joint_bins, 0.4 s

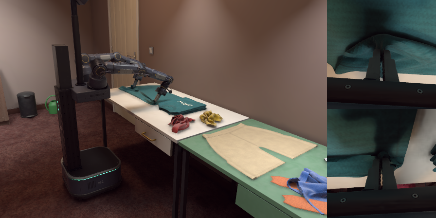R joints 8 94 4 16 -25 107 0, 551 -238 810, -62 0 -79, 0 -100 0, 3. L joints 8 87 1 21 -22 96 0, 595 254 828, -43 0 -90, 1 -100 0, 4. Torso joints 588. Base. Camera -593 -2051 1491, 53 78 -33, 83 -56 2

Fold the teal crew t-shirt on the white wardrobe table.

128 130 128 125 128 130 128 3 128 125 128 132 128 122 129 2 128 128 128 128
